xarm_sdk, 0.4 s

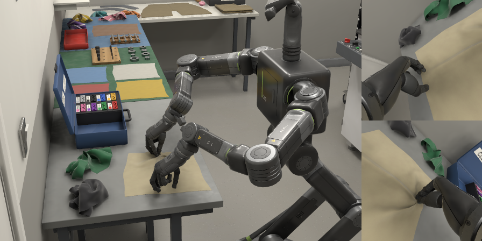R 490 -94 867, -2 -1 -100, 100 0 -2, 0, tips 13 43 125, 24 51 126, 7 53 126, -10 43 56, -22 41 51. L 494 152 873, -2 0 -100, -100 0 2, 39, tips 15 -21 125, 26 -74 127, 7 -77 127, -10 -40 63, -22 -40 56. Base. Camera 713 1536 1808, -17 -88 -44, -98 20 -1
right.set_servo_cartesian([489.8, -94.3, 866.6, -178.9, 0.3, 89.9])
right.set_gripper_position(0)
right.move_thumb(13.4, 42.6, 125.4)
right.move_index(24.0, 50.6, 125.8)
right.move_middle(6.8, 53.4, 126.1)
right.move_ring(-10.2, 43.0, 55.9)
right.move_little(-21.9, 41.5, 50.7)
left.set_servo_cartesian([494.3, 151.7, 873.3, 178.6, 0.0, -89.9])
left.set_gripper_position(345)
left.move_thumb(14.7, -21.4, 125.0)
left.move_index(26.2, -74.2, 127.3)
left.move_middle(6.7, -76.6, 127.1)
left.move_ring(-10.1, -39.5, 63.2)
left.move_little(-22.0, -39.9, 56.2)
base.move(0.0, 0.0, 0.0)

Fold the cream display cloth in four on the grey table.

right.set_servo_cartesian([489.4, -95.2, 863.8, -178.7, 0.4, 89.9])
right.move_thumb(19.8, 83.5, 104.9)
right.move_index(18.3, 31.8, 116.9)
right.move_middle(4.3, 34.7, 114.9)
right.move_ring(-10.4, 43.2, 55.8)
right.move_little(-21.3, 41.3, 51.0)
left.set_servo_cartesian([494.6, 143.7, 877.3, 178.6, -0.1, -89.9])
left.set_gripper_position(450)
left.move_thumb(14.4, -14.1, 123.8)
left.move_index(23.9, -79.5, 125.0)
left.move_middle(5.8, -79.3, 125.5)
left.move_ring(-10.1, -40.5, 66.5)
left.move_little(-21.9, -39.9, 58.0)
base.move(0.0, 0.1, 0.0)
